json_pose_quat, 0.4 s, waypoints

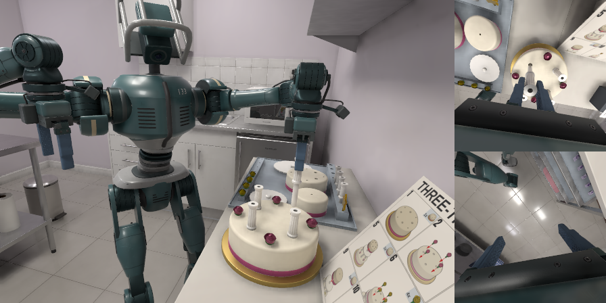R 302 -308 252, 0 0 -100, 96 29 0, 110. L 536 195 226, 1 0 -100, 66 -75 0, 23. Base. Camera 927 -282 438, -79 53 -30, 54 84 4
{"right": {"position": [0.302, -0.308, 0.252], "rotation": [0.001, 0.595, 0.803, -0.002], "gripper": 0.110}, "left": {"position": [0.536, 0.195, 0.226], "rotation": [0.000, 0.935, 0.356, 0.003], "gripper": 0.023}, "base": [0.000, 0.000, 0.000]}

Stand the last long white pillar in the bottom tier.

{"left": {"position": [0.537, 0.195, 0.186], "gripper": 0.017}}
